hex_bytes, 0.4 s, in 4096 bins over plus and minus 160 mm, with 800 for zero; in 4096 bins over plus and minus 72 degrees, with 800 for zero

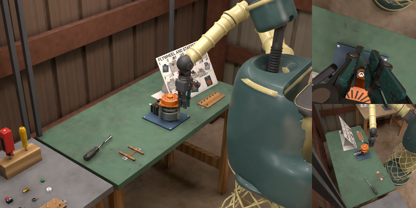R 152 1145 1975, 1 100 -1, -63 0 -78, 14. Base. Camera 1279, 0 50 86, 100 0 0

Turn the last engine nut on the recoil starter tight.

85F8927FD800800800DEE8008007FE
